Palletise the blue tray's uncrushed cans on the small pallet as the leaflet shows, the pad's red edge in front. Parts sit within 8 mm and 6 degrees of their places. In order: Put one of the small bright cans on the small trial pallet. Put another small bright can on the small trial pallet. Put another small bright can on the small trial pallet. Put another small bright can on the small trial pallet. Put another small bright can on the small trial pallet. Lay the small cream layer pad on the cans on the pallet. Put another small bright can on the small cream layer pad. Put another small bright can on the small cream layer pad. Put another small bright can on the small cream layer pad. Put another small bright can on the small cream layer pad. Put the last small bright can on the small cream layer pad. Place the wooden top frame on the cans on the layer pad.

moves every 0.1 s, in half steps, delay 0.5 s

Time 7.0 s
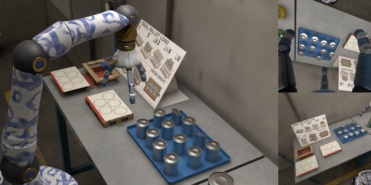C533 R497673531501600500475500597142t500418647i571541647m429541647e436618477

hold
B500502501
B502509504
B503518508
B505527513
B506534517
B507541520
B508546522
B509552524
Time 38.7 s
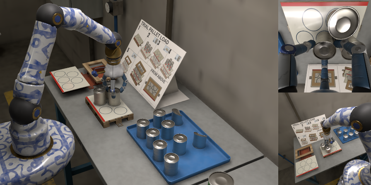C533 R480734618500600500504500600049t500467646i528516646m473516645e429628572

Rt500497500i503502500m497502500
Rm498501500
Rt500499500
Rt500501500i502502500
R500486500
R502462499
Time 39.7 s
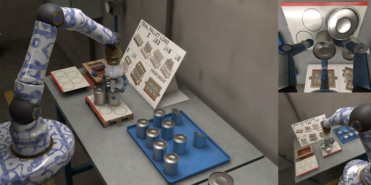C533 R480734618500600500504500600059t500462646i533519646m469518646e429628572

R566496428500510500500t500499501
R571504424500512500500
R573508423500514500500t500499500
R573508420500514500500
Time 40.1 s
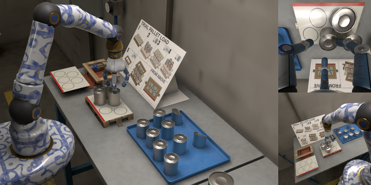C533 R485724614500600500505500600061t500462646i534520646m467519646e428625567

R573506420500516500500i500500501
R573508423500516500500e540518498
R573508423499516498500
R573508423499516498500
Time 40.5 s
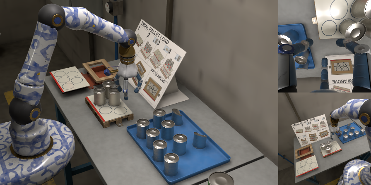C533 R499725598500600500514500599063t500461647i534520646m466520647e435626564

R572508422499516498500
R573508420500516500500
R572508422500516500500
R573508423500514497500
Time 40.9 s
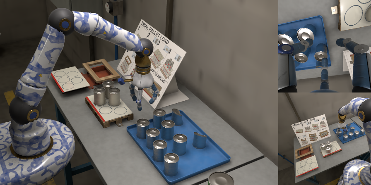C533 R515726581500600500525500597063t500460646i534520647m466520647e444630563

R571510424500512497500
R570514425499512498500
R559520435499508498500
R545526450499504498500
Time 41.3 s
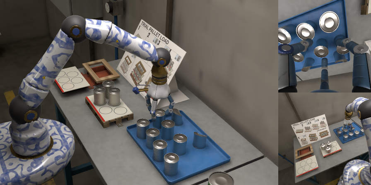C533 R530728565499600500536500593063t500460646i534520647m466520647e455636559

R528520470
R512510489
hold
hold
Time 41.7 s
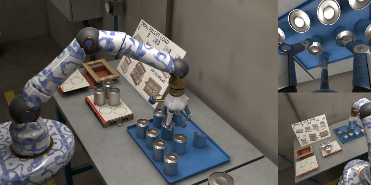C533 R545731549499600500544500590063t500460646i534520647m466520647e467645553

hold
hold
R502516499t500498501i502501500m498501500e505508507
R503532498e510514507
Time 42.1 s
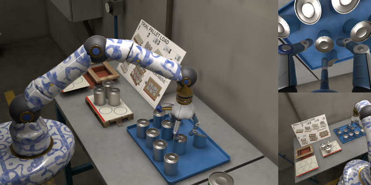C533 R548734545500600500544500590063t500460646i534520647m466520647e471649552

R502538499t500498500e511514505
R499534498e508512501
R499520498e504506502
hold
hold
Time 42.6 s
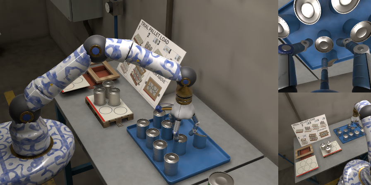C533 R549736545500600500544500590065t500459647i534520647m465520647e472650552

hold
Rt500506500i495497500m505497500
Rt500511500m509495500
Rm505497500
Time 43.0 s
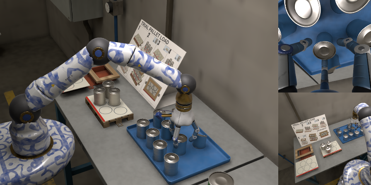C533 R549742545500600500544500590067t500458647i536521647m464521647e473651553

Rt500505500i495497500m505497500
Rt500501500i499499500m502499500
Rt500511497i486491495m515491495
Rt500521492i474485488m526485487
Rt500524490i471483485m529483484
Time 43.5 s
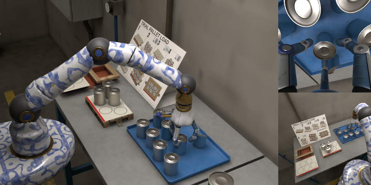C533 R549742545500600500544500590056t500465647i532519647m469518647e473651553

R500486500t500520492i475486489m525485488
R500460500t500518493i477487490m522487490
R498432501t500517494i478488491m521487491
R497414502t500516494m520488491
R487414509i479489491
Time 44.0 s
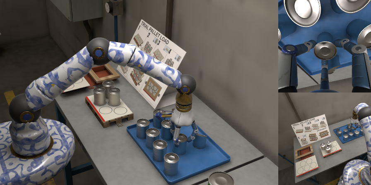C533 R549742545500600500544500590049t500469646i529517646m473516646e473651553

R470426524500498500500t500515494i480489492
R449450539501494502500
R431470552501490502500
R420488560500488500500t500517494i479488491m521488491
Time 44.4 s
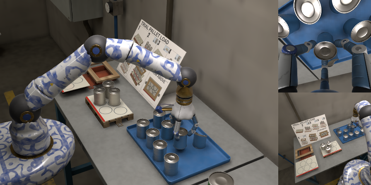C533 R548730545500600500544500590049t500469646i529517646m472516646e470647552

R415498563500486500500t500518494i477487491m523487490
R413504567500484503500t500518493i476487490m523486489
R416504565500484503500e439468514
R416504565498484501500i477487490
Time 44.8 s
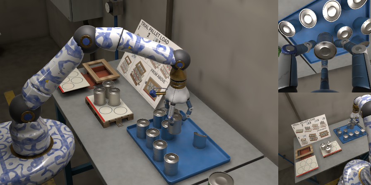C533 R539719553500600500541500591049t500468646i529517646m472516646e459637554

R413504565500484500500m523487490
R415506563501484502500
R415506563501484502500
R415506563500484503500
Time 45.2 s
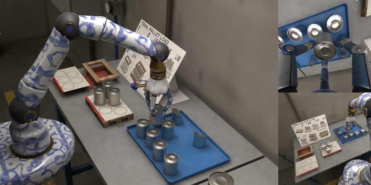C533 R521719566500600500530500595049t500469646i529517646m472516646e445628557

R413504565500484503500
R417504562500486503500
R418506564501488502500
R420514560500490500500
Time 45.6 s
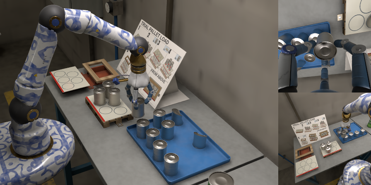C533 R503721580501600500519500598049t500469646i529517646m472516646e433623556

R423522558500492500500
R439534546501494502500
R464546528
R484544512
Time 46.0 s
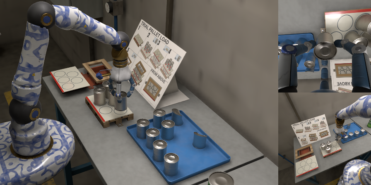C533 R485722594500600500509500600049t500469646i529517646m472516646e425620555

R495534503
R498520501
R499508498
hold
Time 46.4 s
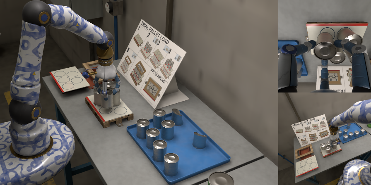C533 R472730604500600500504500600049t500469646i529517646m472516646e422620558

hold
hold
Rt500509497i488494496m512493496
Rt500499500i499500500m501500500
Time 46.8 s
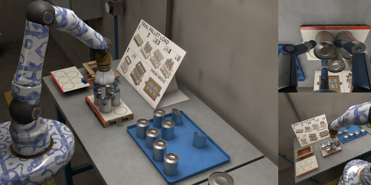C533 R471735604500600500504500600049t500469646i529517646m472516646e424622561

Ri501500500m499500500
Rt500499500i501501500m499501500
Rt500499500i501501500m499501500
Rt500498500i502501500m498501500
Rt500495500i504502500m495503500
Rt500495500i504502500
Rm497502500
Ri501501500
R501486502
R501462502
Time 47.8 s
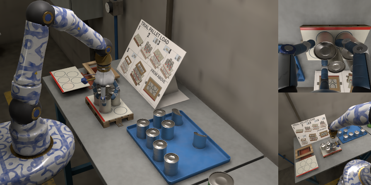C533 R471735604500600500504500600057t500464646i533519647m469518647e424621561

R511450495
R527454486i499500500
R549468475
R569484463
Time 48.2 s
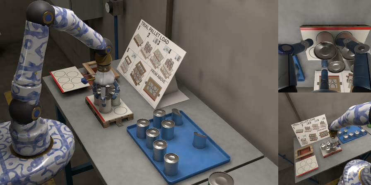C533 R471734604500600500504500600064t500461646i535520647m466520647e424621560

R585498454
R591506452e540518521
R593510451
R591510452
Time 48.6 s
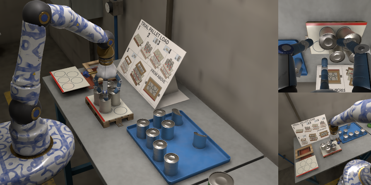C533 R477724601500600501504499600063t500461646i535520647m466520647e423620556

R593512448
R594512450
R593510451
R593510451
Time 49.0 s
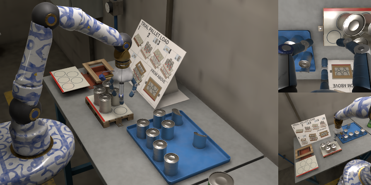C533 R495725591499600500504500600063t500461646i534520647m466520647e431623560

R591514452
R589516453
R576520458
R557528469
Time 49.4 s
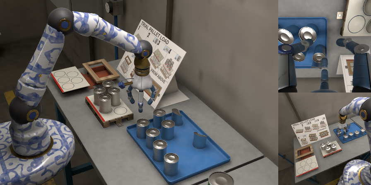C533 R515727581499600500504500600063t500461646i534520647m466520647e445630561

R534524483
hold
R502502499
hold
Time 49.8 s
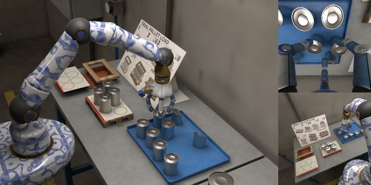C533 R533731570499600500504500600063t500461646i534520647m466520647e459639560

hold
R502514499t500497500i502501500m498501500
R503532498
R503538498
